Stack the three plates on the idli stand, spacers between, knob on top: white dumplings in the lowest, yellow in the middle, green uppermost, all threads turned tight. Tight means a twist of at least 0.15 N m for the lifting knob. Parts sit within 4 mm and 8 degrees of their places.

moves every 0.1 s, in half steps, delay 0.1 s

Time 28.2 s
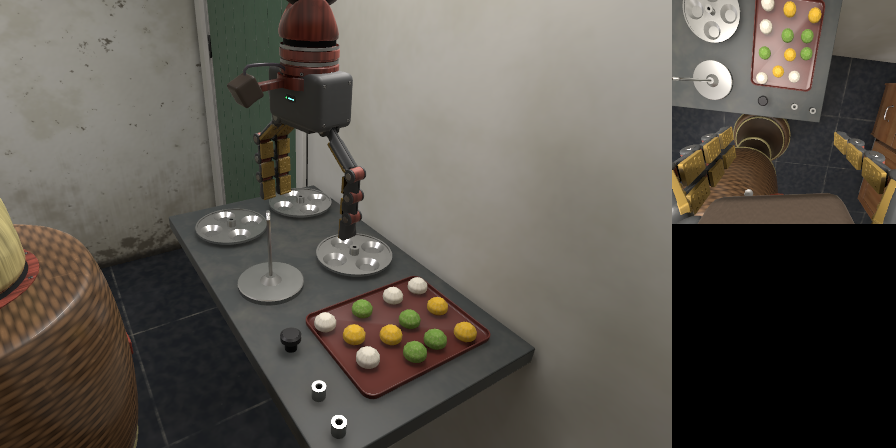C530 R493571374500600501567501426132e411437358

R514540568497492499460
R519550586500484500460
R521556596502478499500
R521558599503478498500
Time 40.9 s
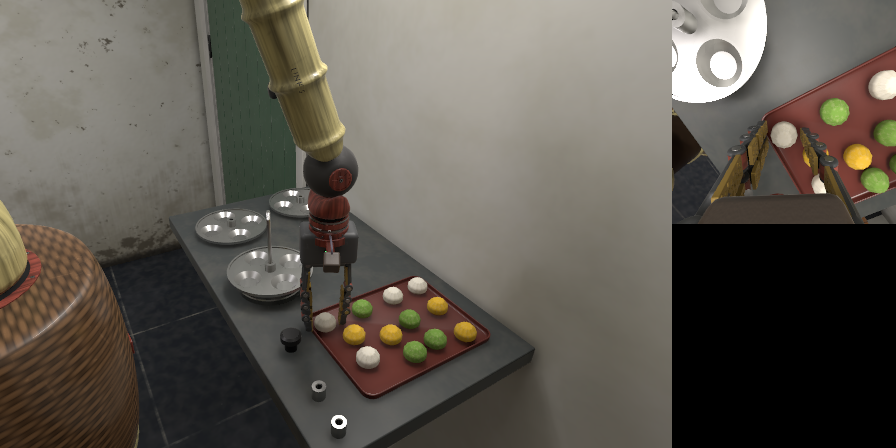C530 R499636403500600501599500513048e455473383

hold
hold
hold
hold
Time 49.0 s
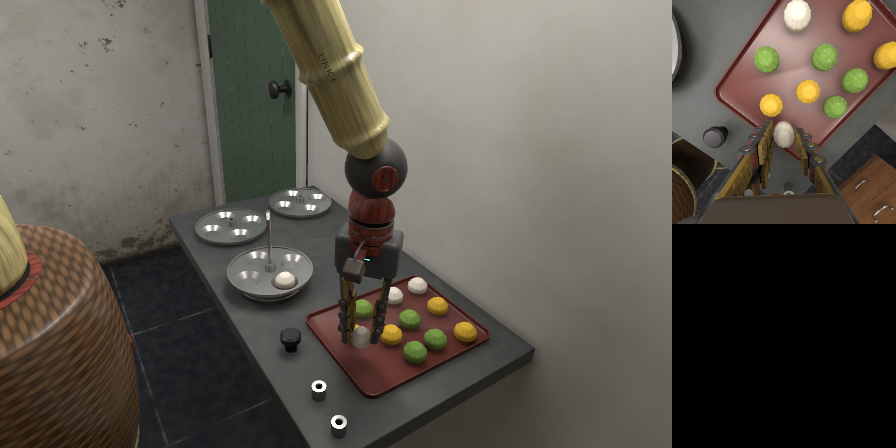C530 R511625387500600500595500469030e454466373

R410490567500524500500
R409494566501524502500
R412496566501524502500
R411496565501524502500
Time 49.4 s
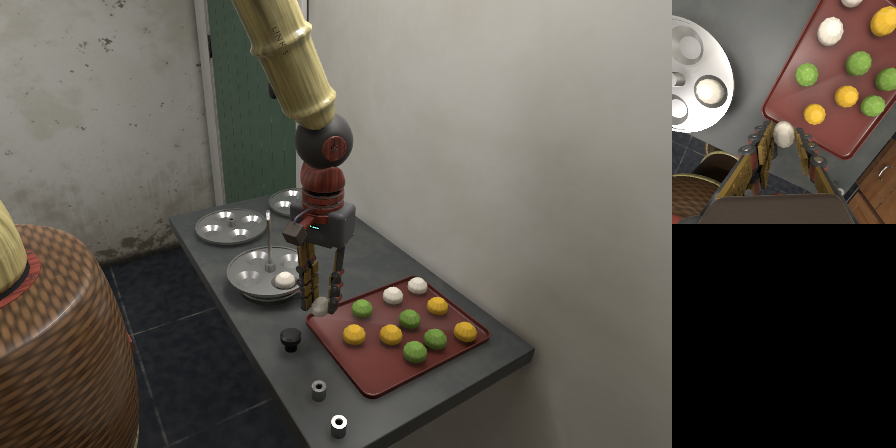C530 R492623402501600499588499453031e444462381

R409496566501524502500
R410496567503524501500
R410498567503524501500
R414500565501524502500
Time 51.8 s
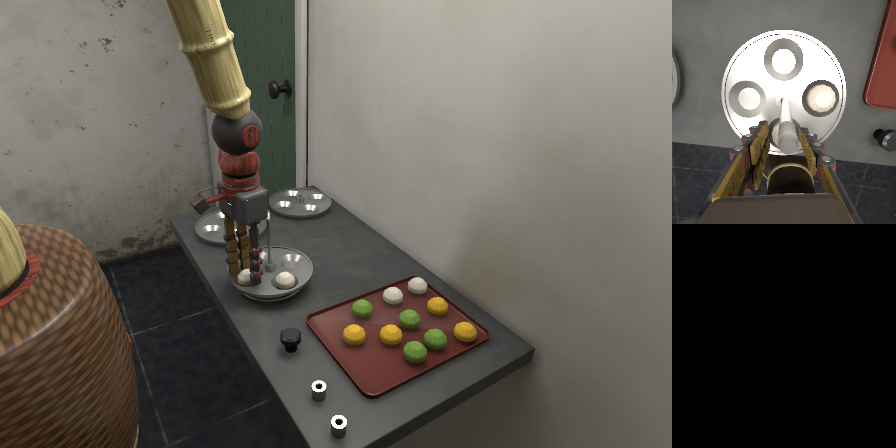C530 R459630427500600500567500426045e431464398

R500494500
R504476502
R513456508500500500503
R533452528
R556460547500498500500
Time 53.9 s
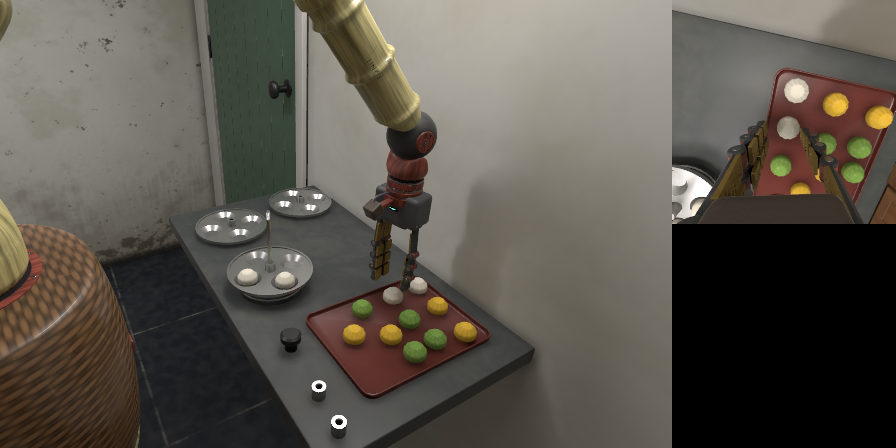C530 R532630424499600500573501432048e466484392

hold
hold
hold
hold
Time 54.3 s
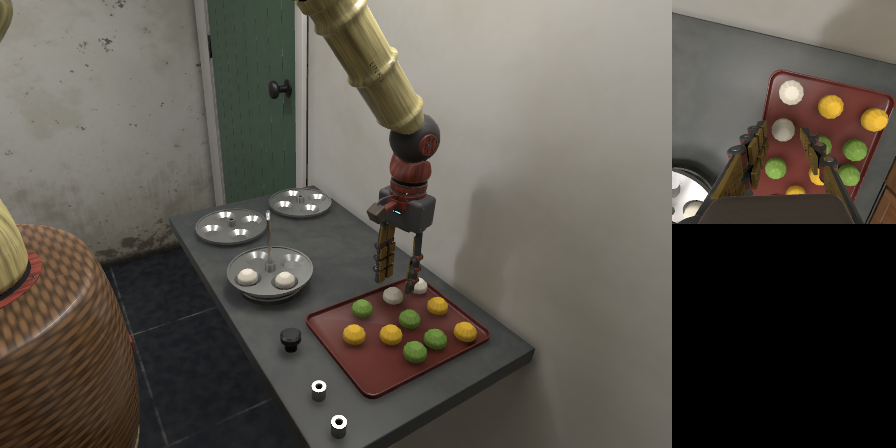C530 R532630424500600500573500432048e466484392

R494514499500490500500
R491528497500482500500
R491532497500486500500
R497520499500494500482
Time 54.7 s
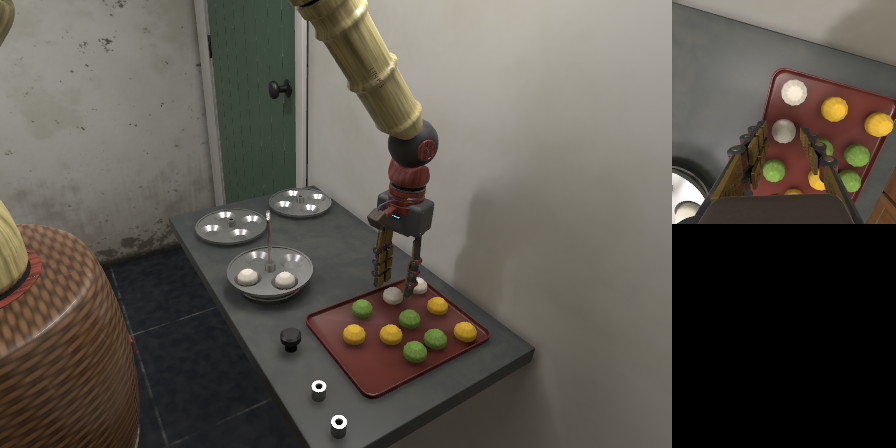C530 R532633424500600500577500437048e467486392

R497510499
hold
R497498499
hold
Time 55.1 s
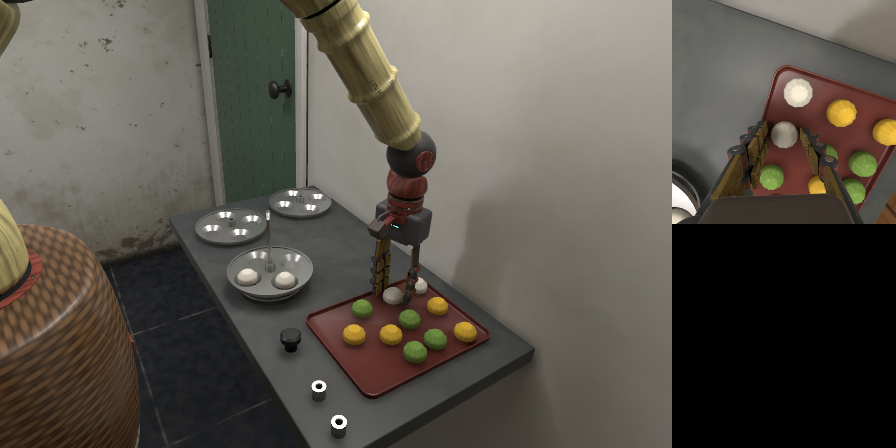C530 R531636424499600500579500439046e468488393

hold
hold
hold
hold
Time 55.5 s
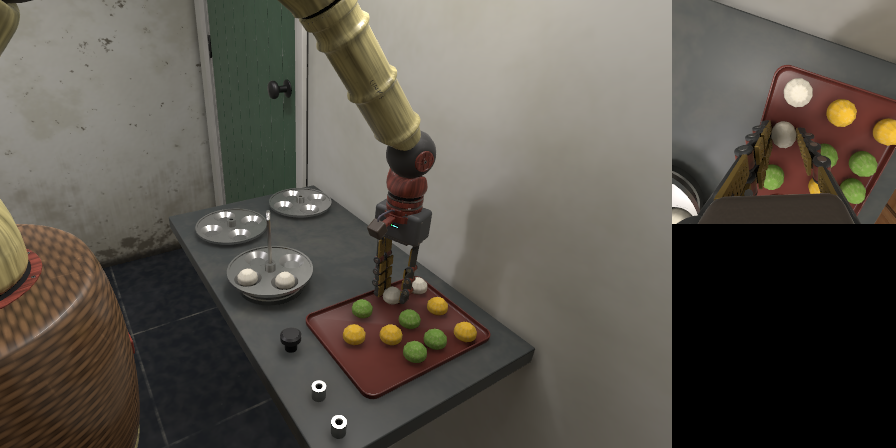C530 R531636424499600500579501439034e468488393

R497496499500500500494
hold
hold
R496472501
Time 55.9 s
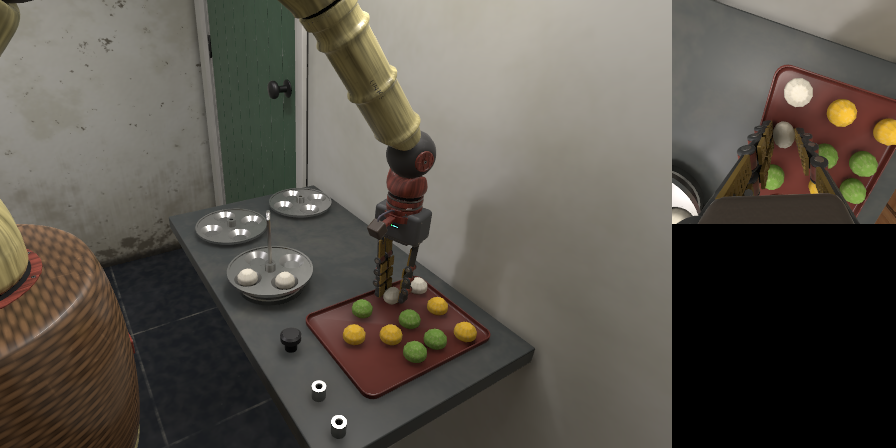C530 R531636424499600500579501439032e468488393

R488452503
R455448518501496497500
R416464532500492500507
R394476542500490500500
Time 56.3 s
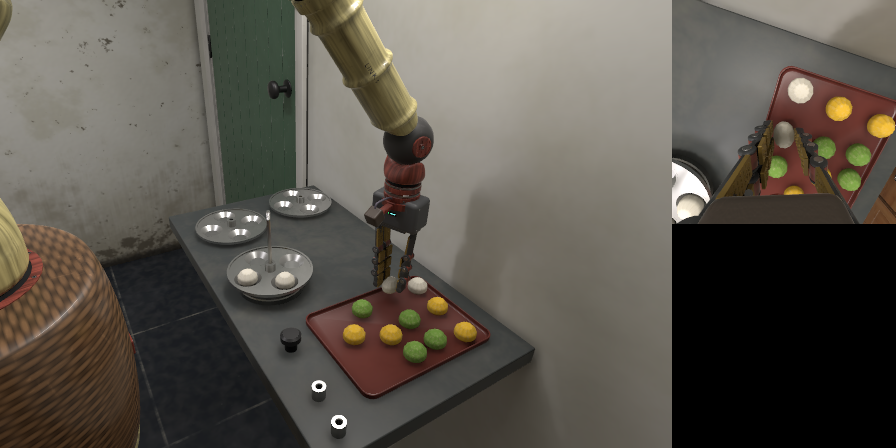C530 R525629427500600501580500440030e461480394

R393482545500490500509
R392486544499490503500
R394484542499490503500
R391484539501492502500
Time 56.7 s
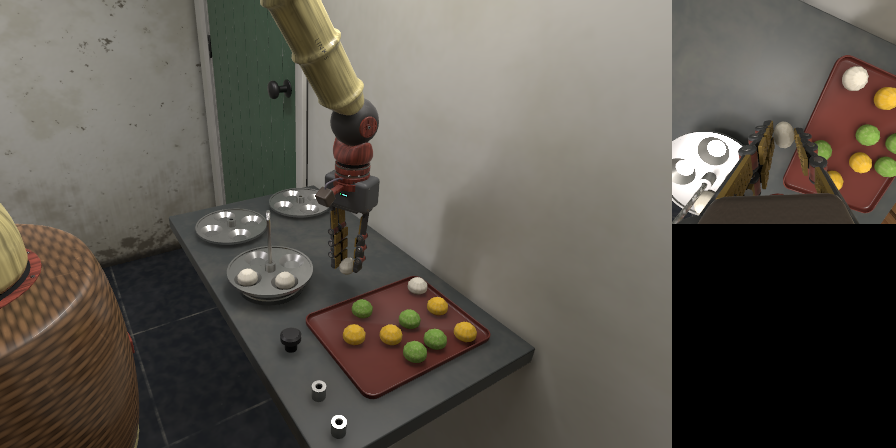C530 R503626436500600500584500446030e448472399

R392486536501492502500
R404496529501490502500
R424508520501490502508
R458520509
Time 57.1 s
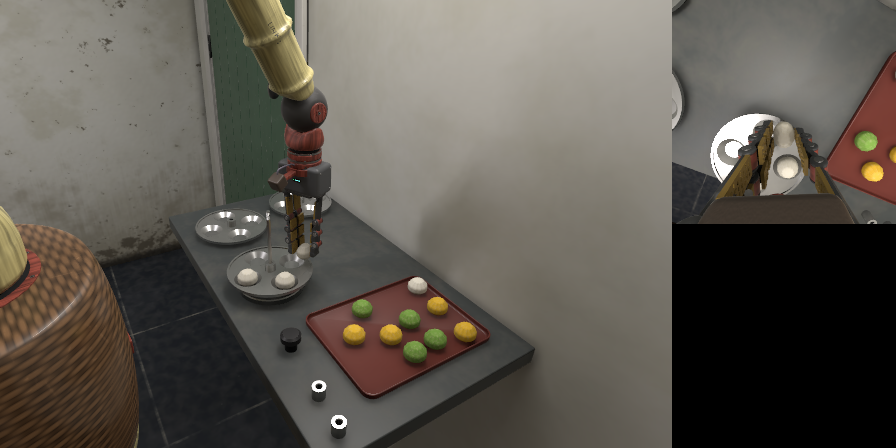C530 R482624443501600500588499452031e438468403

R487524502
R501516497
R501504497
hold
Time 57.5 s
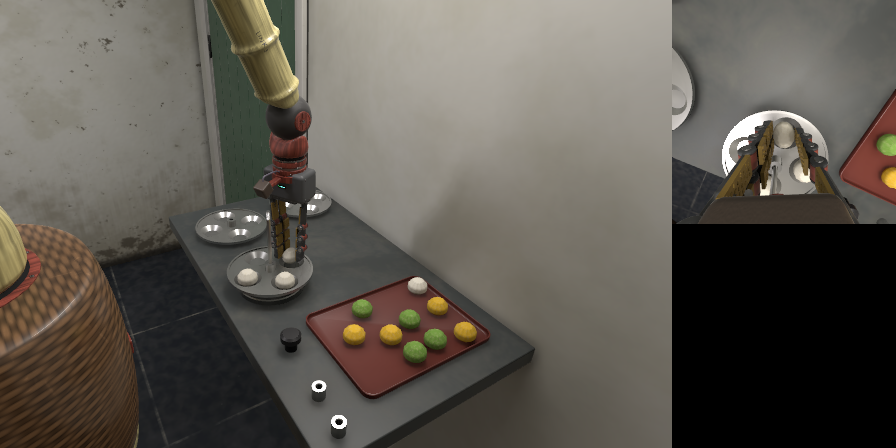C530 R479629444500600500588500453031e439470405

hold
hold
hold
hold
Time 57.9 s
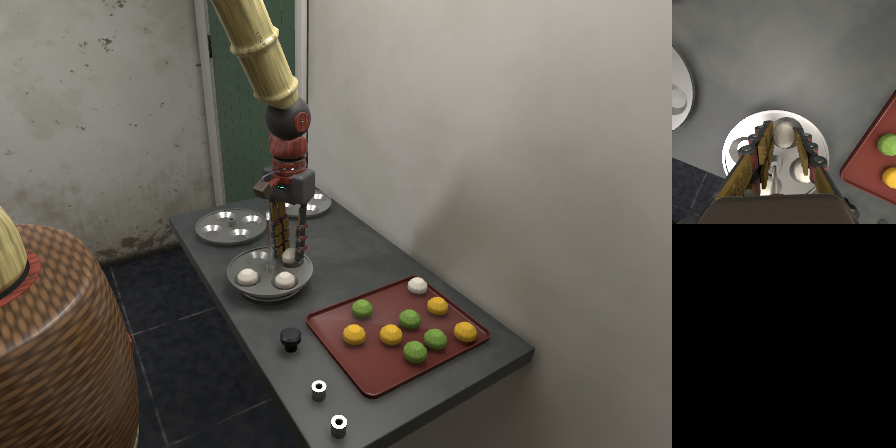C530 R479629445500600500588500453031e439470405

hold
R501496494
hold
hold
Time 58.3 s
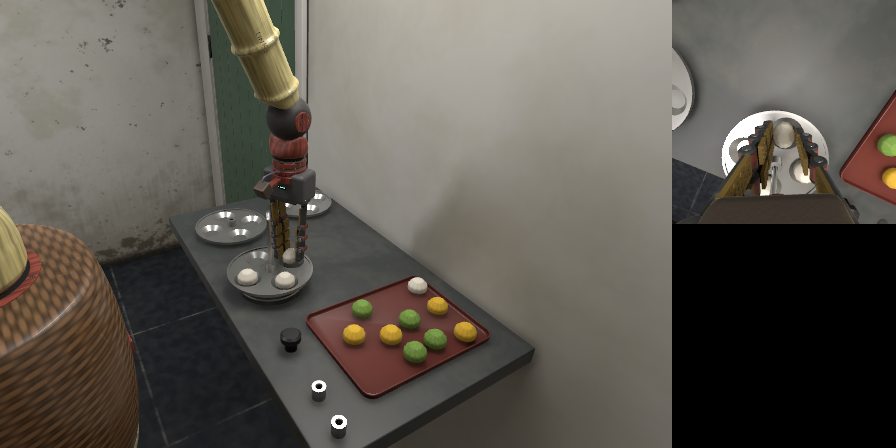C530 R479629444500600500588500453031e439470405

hold
R502504496
R504508495500500500514
R503506493
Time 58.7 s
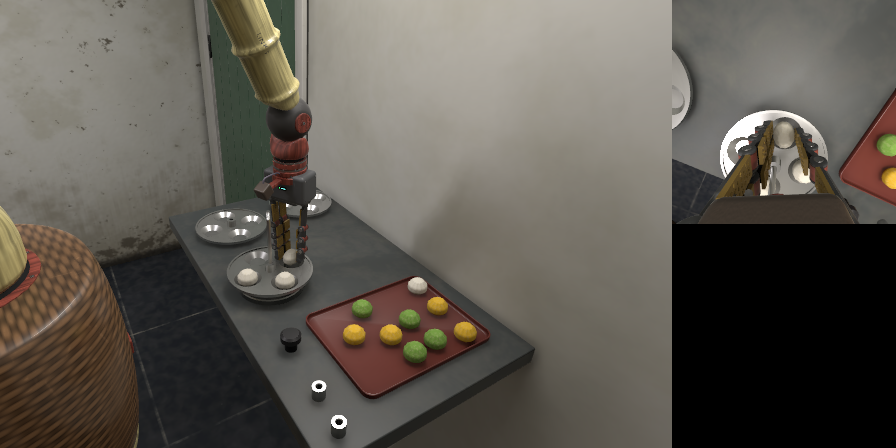C530 R479630444500600500588500453031e440471405

R501500497
hold
hold
hold
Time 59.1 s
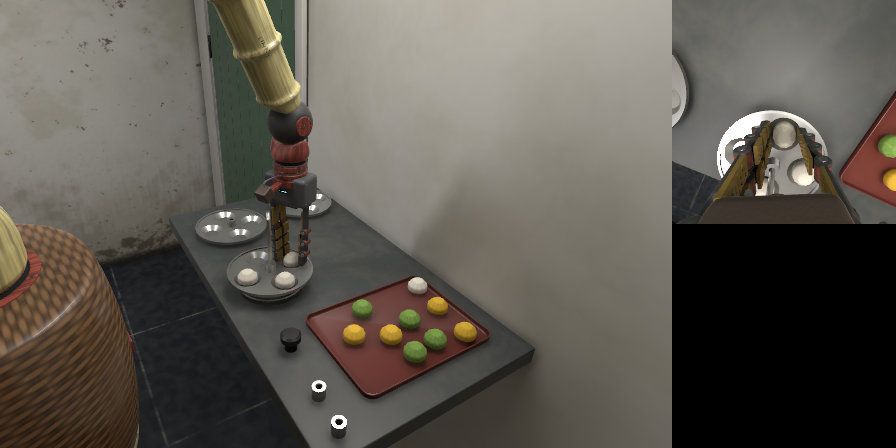C530 R479630444500600500588500453045e440471405

R501492497
R501474497
R505452497500500500503
R520438494
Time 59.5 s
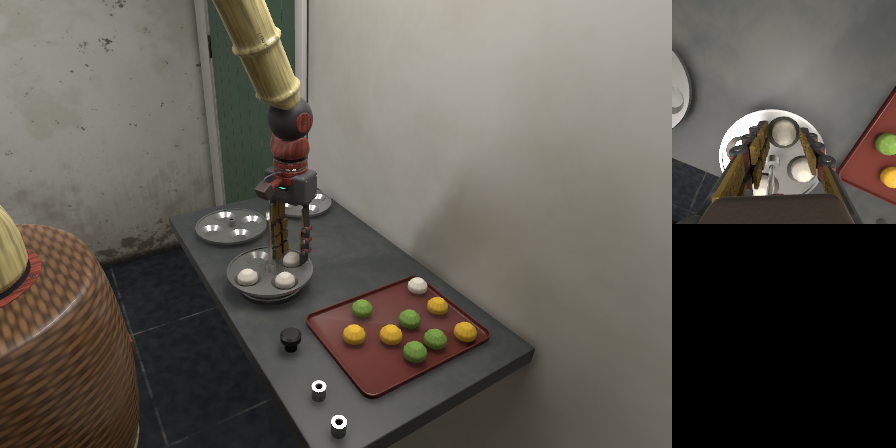C530 R480626444500600500588500453045e438468403

R541440489
R575466486
R600496484
R608518481
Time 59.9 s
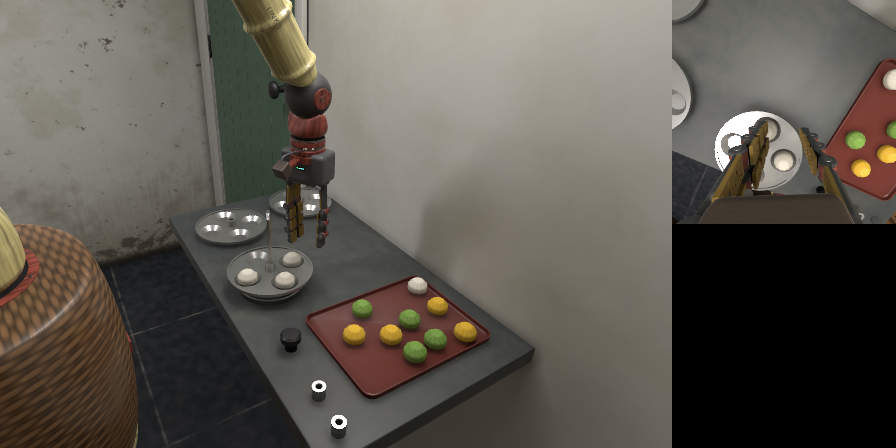C530 R493619441500600500588500453048e443467399

R609520483
R605518480
R605518480
R603518481
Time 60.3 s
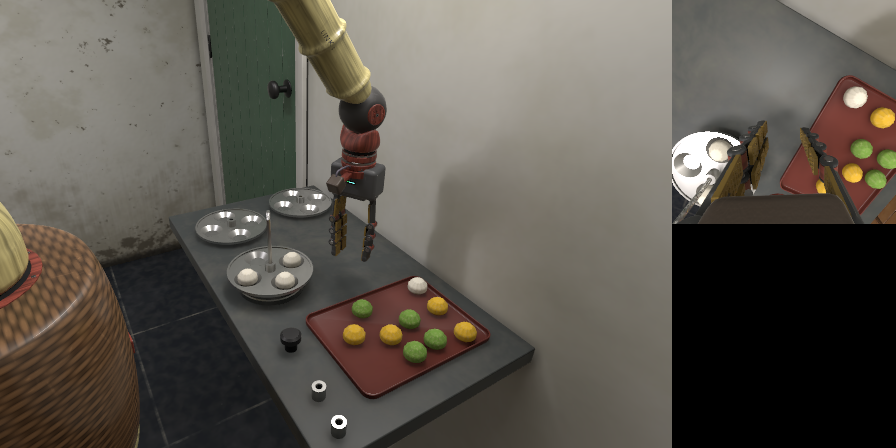C530 R516623438499600500588501453048e456477398

R603520481
R604518483
R597518483
R578514486
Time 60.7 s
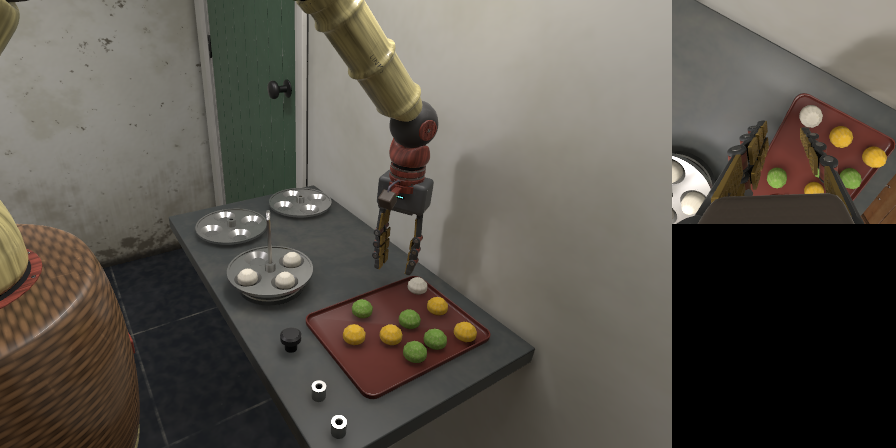C530 R538628434499600500588501453048e468488396

R555510489
R528502495
R508498497
hold
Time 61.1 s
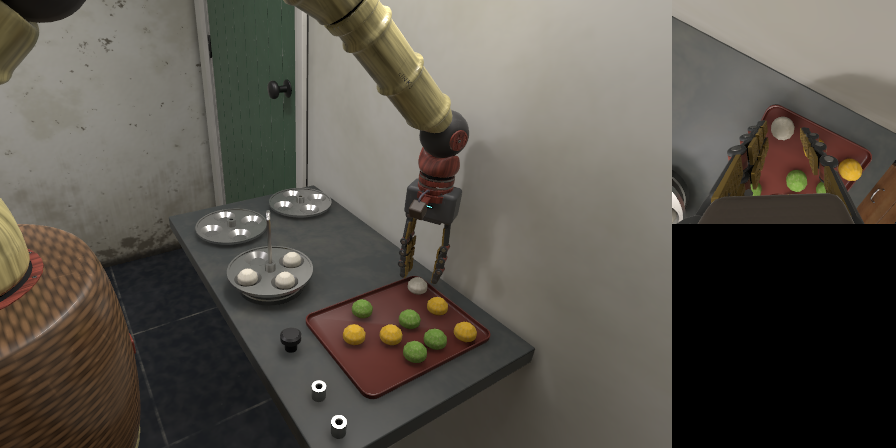C530 R546630433499600500588501453048e472493396

hold
hold
hold
R497496502
R495496503
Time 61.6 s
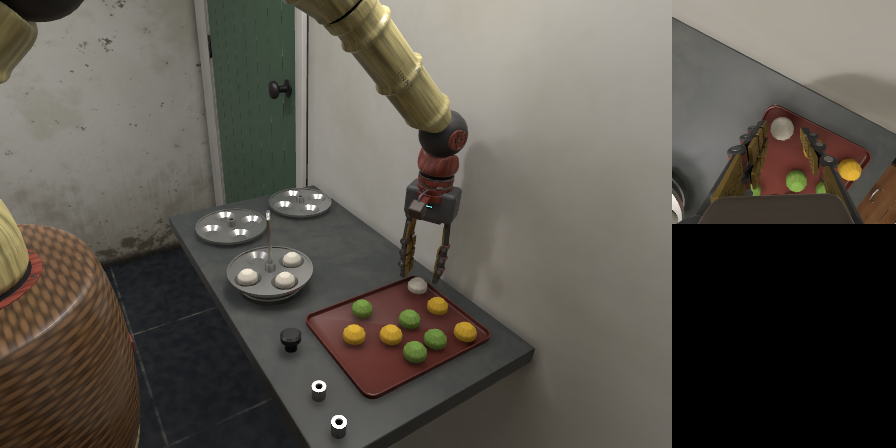C530 R546630433500600500588500453048e472493396

hold
hold
hold
R496512498
R494526499
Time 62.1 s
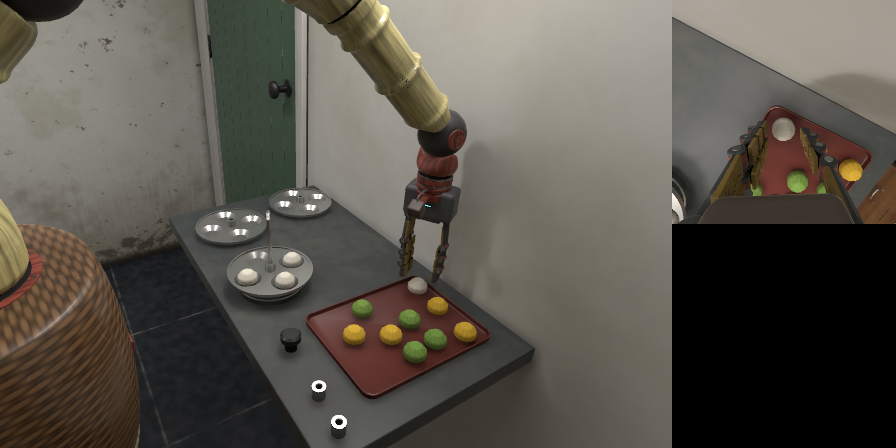C530 R545630433500600500588500453048e472494396

R494530499
R497520499500500500482
R497508499
R497502499
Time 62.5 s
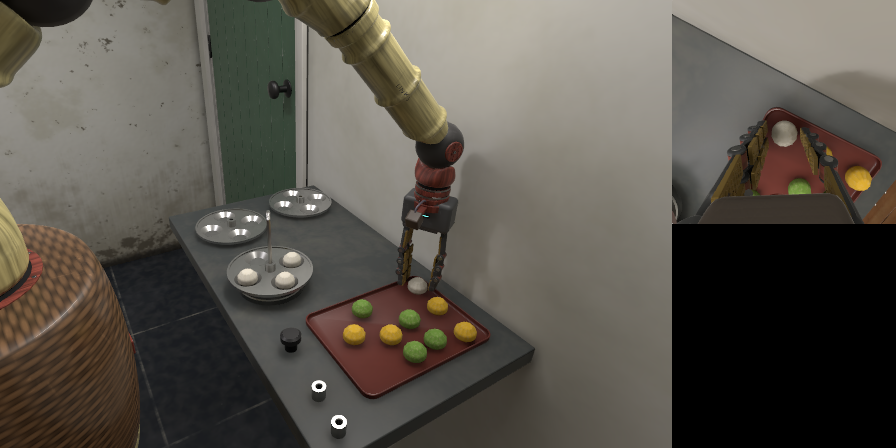C530 R545636433499600500588501453048e473497397

hold
hold
hold
hold
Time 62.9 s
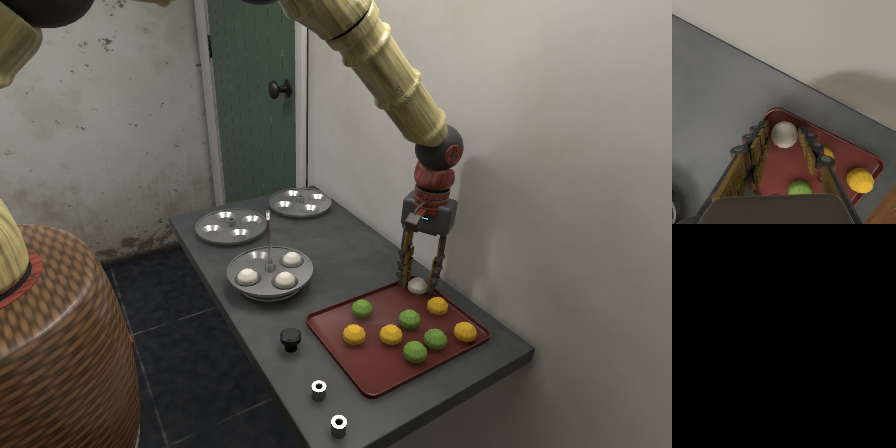C530 R545636433500600500588500453038e473497397

hold
hold
R497496499500500500493
hold
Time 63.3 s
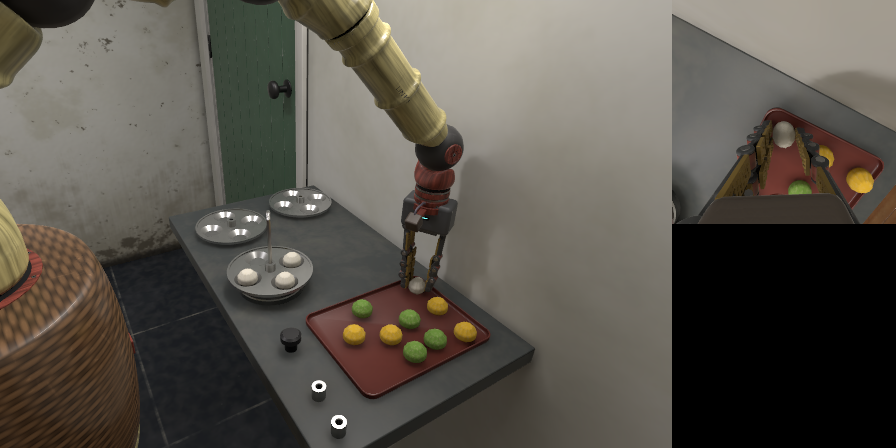C530 R545636433500600500588500453032e473497397

hold
R494474499500486500500
R487452502500472500506
R456446513500466500500
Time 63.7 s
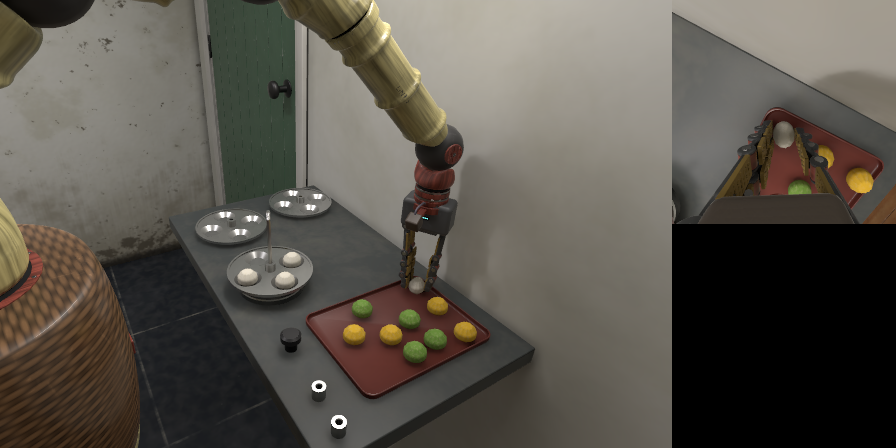C530 R544634433500600500591501459031e472494396

R417460524500464500508
R394474532500464500500
R391478535500466500490
R391482535498466501509
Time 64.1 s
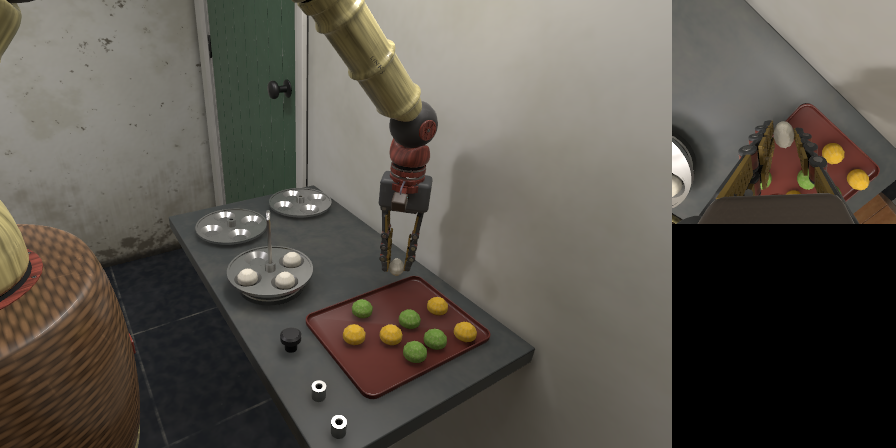C530 R528626438501600500599500483030e461482399

R392482534499464503500
R391482532499464503500
R392482529501466502500
R389482524501466502490
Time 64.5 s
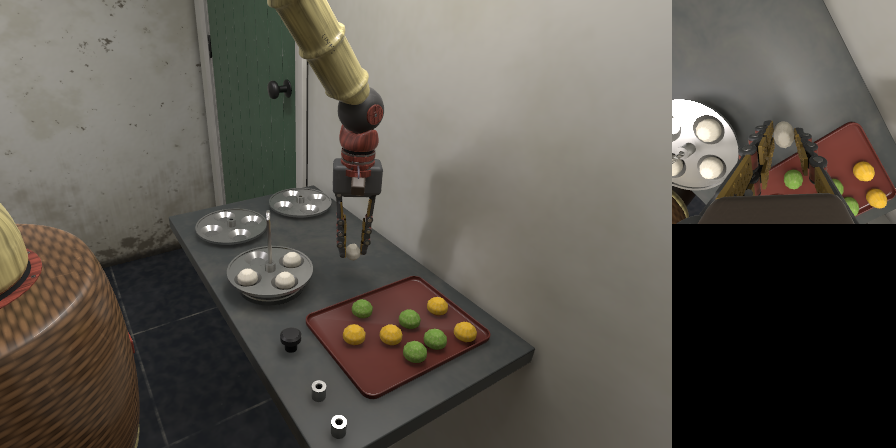C530 R506623446501600500600499509030e448473403

R390482519501466502509
R389482510499466503500
R387482501499466503500
R390486490501464502500
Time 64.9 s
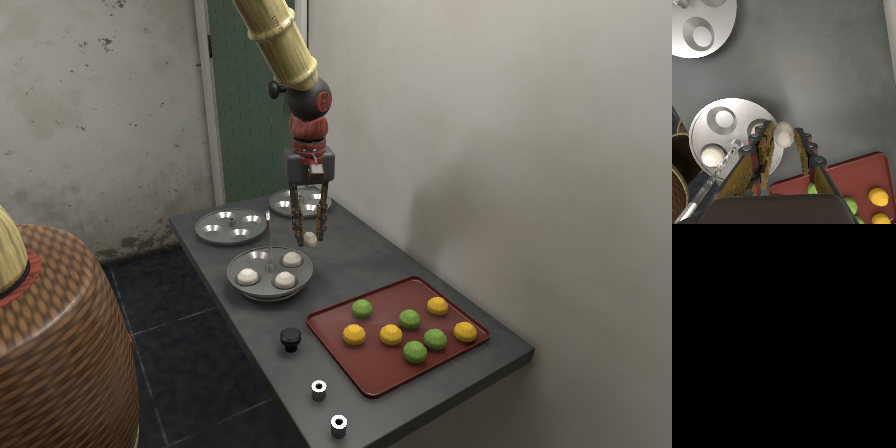C530 R485620449501600500595499530030e438468404

R395496479501464502500
R416518479499466503500
R443540483499468503500
R474546491499480503500
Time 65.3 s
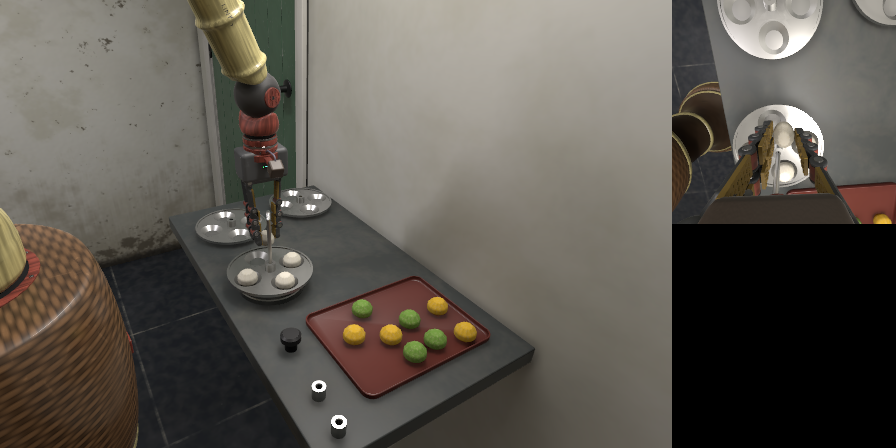C530 R464620447501600500585499553030e427462403

R492534496
R500514500
hold
hold
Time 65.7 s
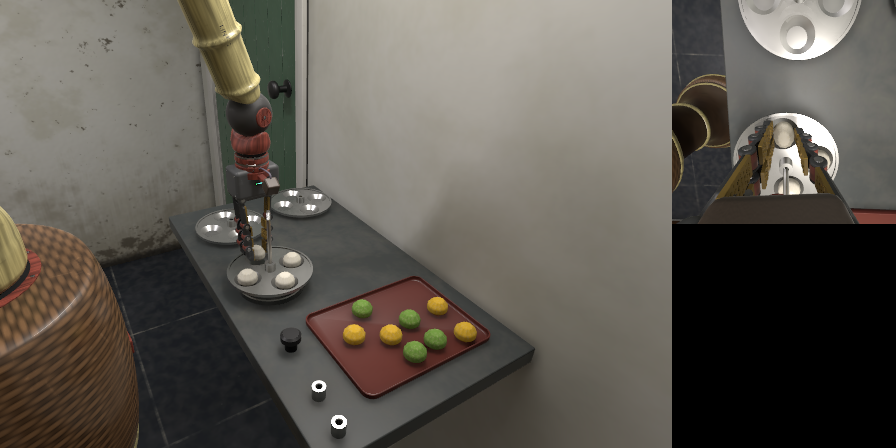C530 R461628446500600500580501560030e429466407

R499496496
hold
hold
R502498496
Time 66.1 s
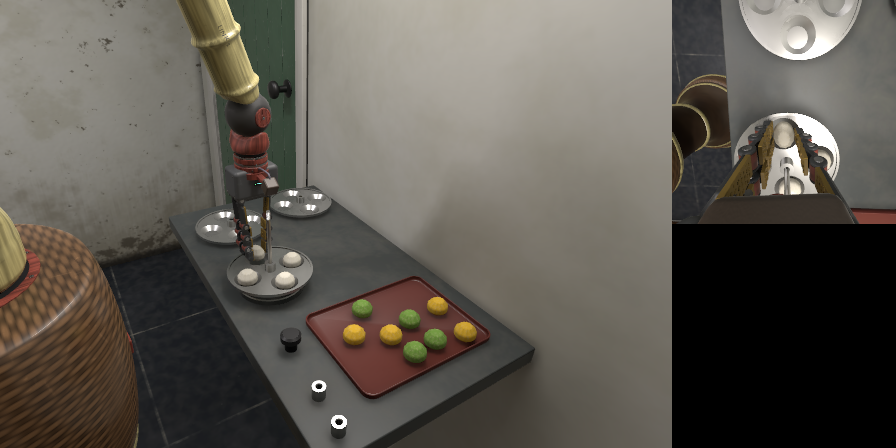C530 R460628446500600500580500560030e429466407

hold
R502496496
hold
hold
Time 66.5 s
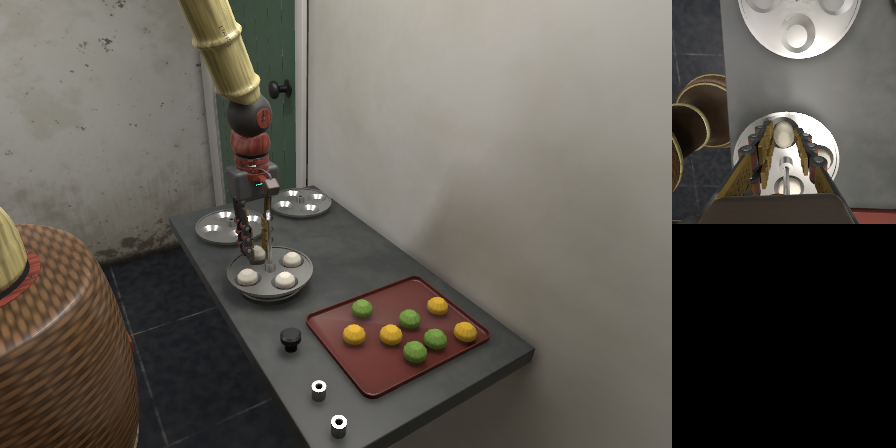C530 R461628446500600500580500560030e429466406

hold
R499504496
R500512493500500500514
hold
hold
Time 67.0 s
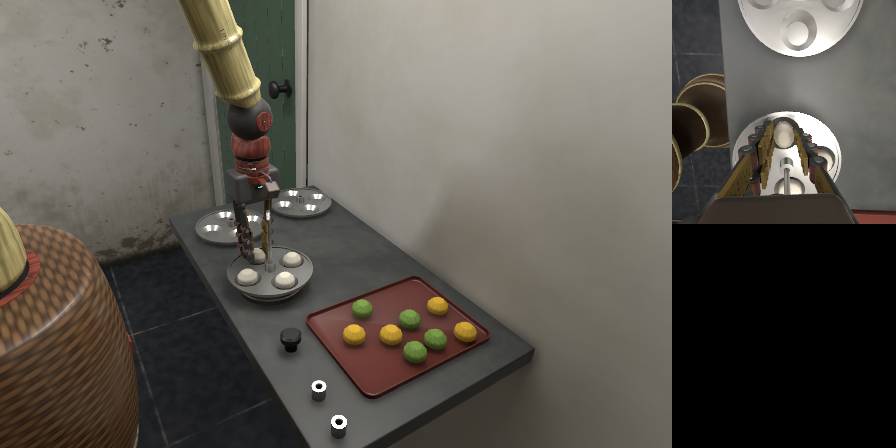C530 R461630445500600499580501560030e430468407

R501496497
hold
hold
R501494497
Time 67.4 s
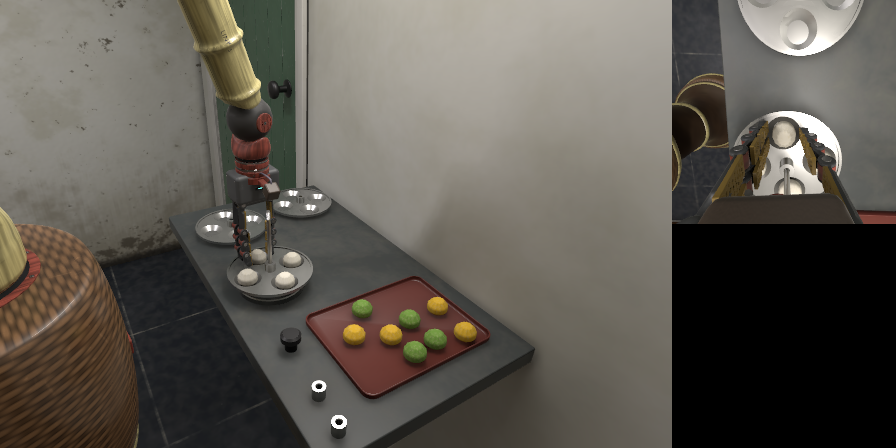C530 R461630445500600500580500560045e430468407

R504474492
R514454481502500499494
R536450457502504499500
R555464432500510500500
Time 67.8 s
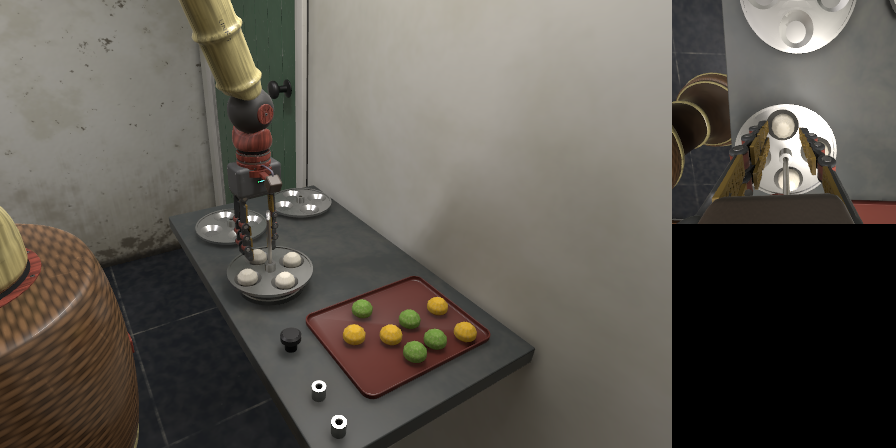C530 R463625443500600500580500560045e429464404

R569486416498512501500
R571502412500512500500
R565510406500512500500
R556510400499512498500
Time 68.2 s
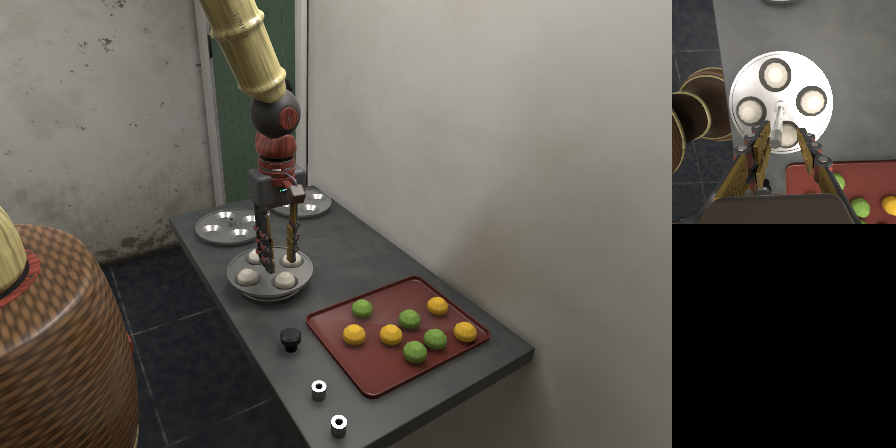C530 R478623423499600501585500552039e437462391

R547510394497512499500
R540510391497512499500
R536512392499512498500
R533512391499512498500
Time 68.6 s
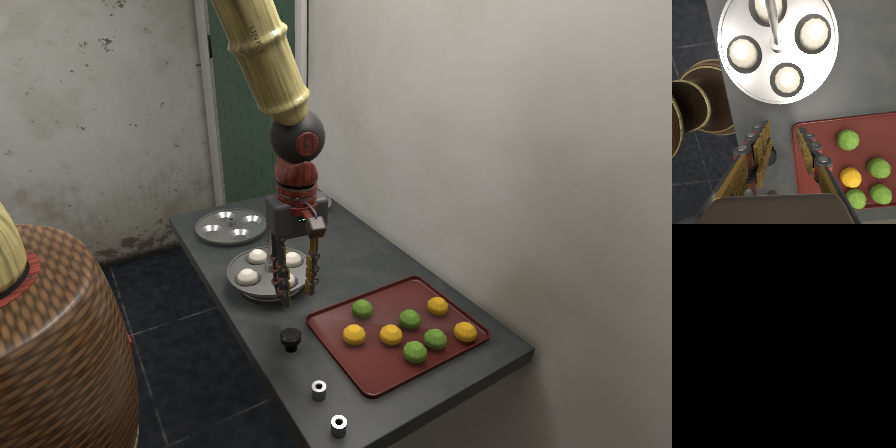C530 R487626401499600501589500545039e444463380

R532512390499512498500
R532510390497512499500
R531512392497512499500
R530516398497512499500
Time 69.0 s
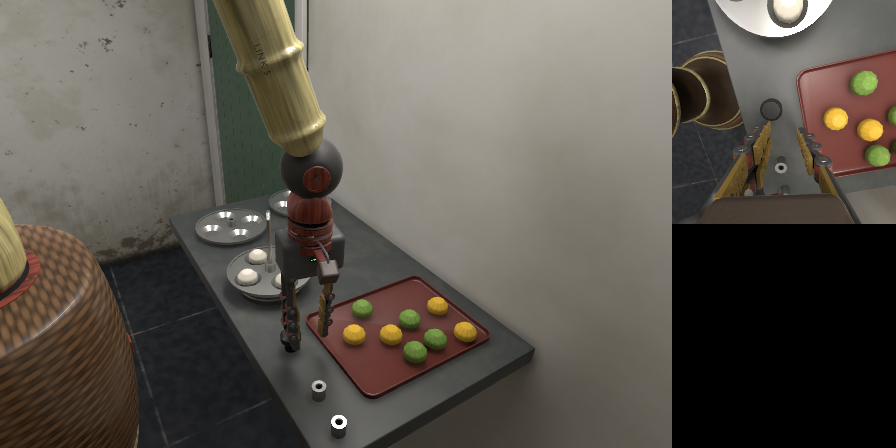C530 R494628378499600501593501537039e450465367

R522520418498512497500
R514518442498512497500
R507510471497508499500
hold
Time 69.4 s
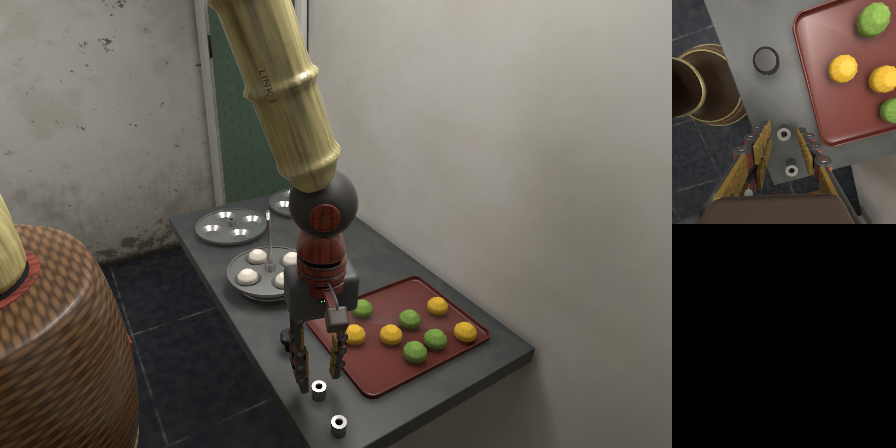C530 R498632365499600501595500530039e454468360

hold
R496498501
hold
hold
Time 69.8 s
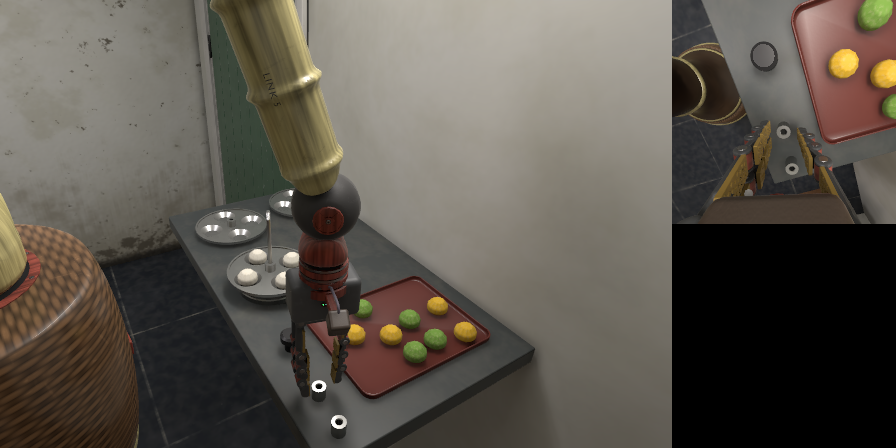C530 R498632365499600500595501530039e454468360

hold
R497496502
hold
R496496501
hold
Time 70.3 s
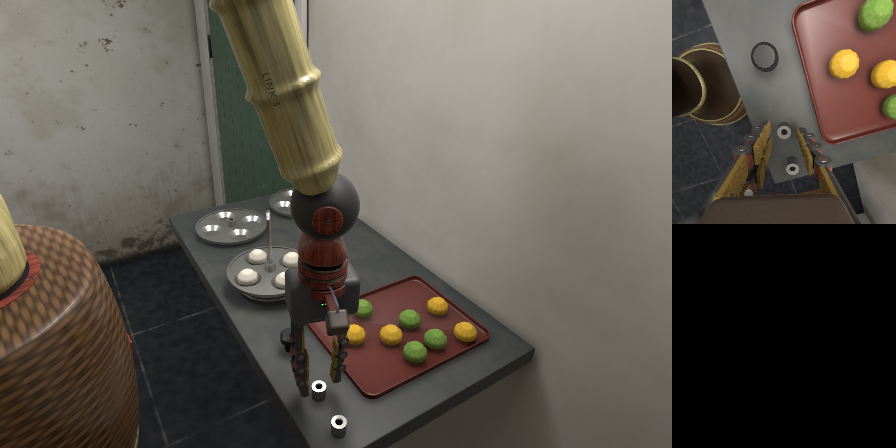C530 R498632365499600500596501530039e454468360

hold
R497510499
R499524498
R499528498
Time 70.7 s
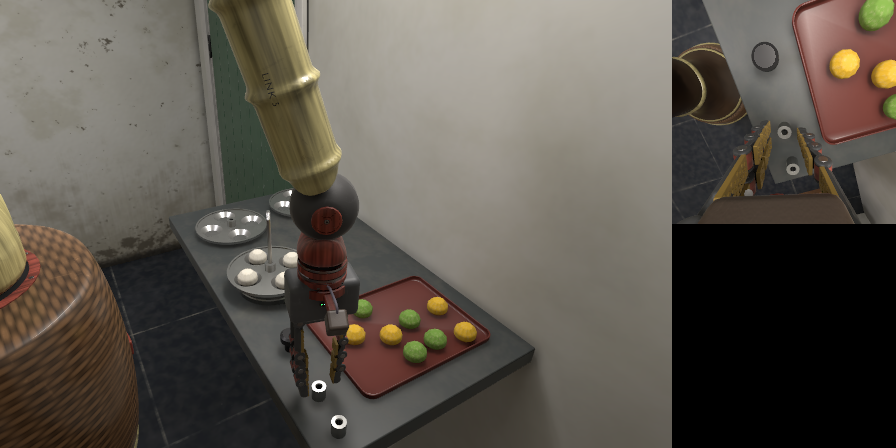C530 R498633365500600500596500530039e454468360

R499518498500500500474
R497508499
R497502499501500497500
hold
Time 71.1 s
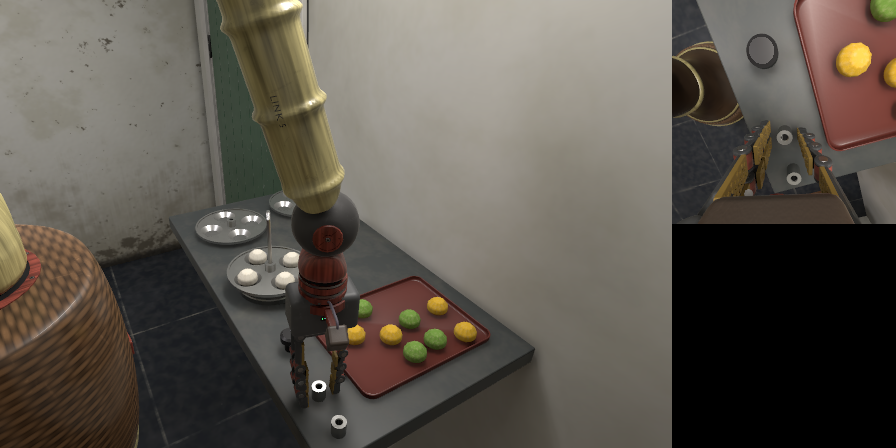C530 R498638365499600500596501530039e458472361

hold
R498496501
hold
hold
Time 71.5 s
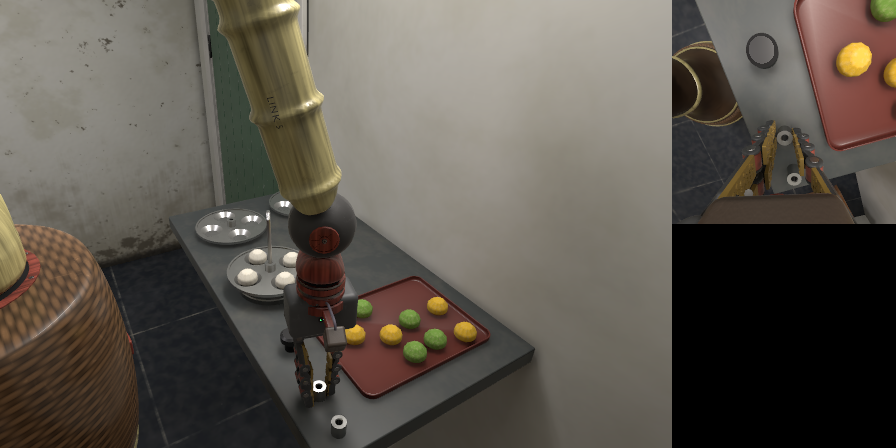C530 R498638365500600500596500530020e457472361

hold
R497472502
R494448509500500500490
R485430534
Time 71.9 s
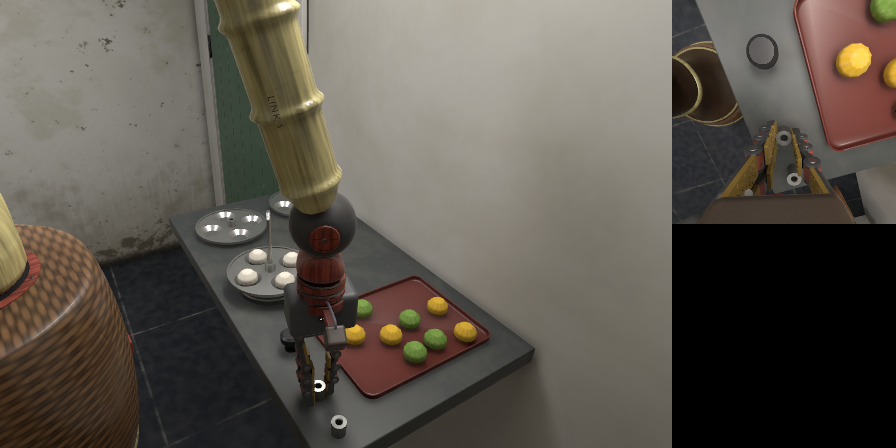C530 R498635365500600500596500530020e454468361

R470430563
R462432583
R461434589
R462436591
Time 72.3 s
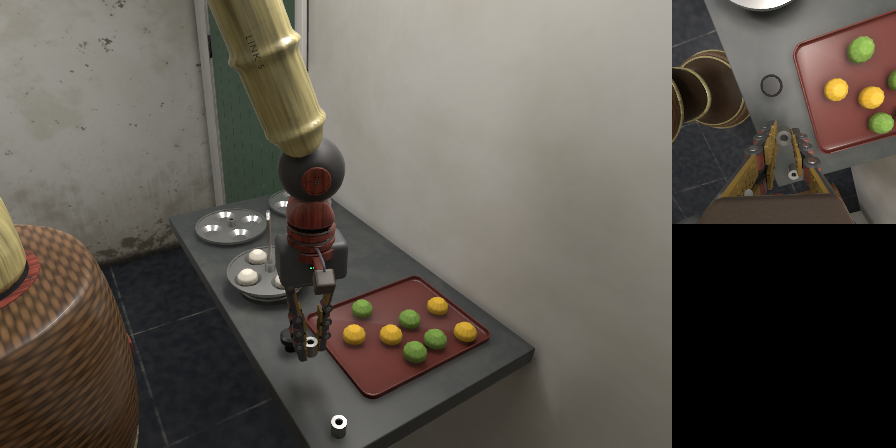C530 R492622379501600500596500530019e442458368

R461436589
R461436589
R461436589
R462436591
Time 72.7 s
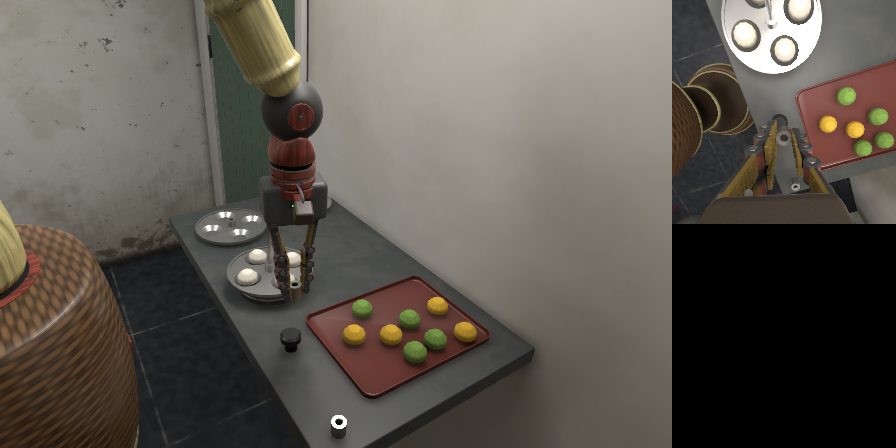C530 R485610395501600500596500530019e432452373

R462436591
R462436591501500502500
R464436589
R464438589
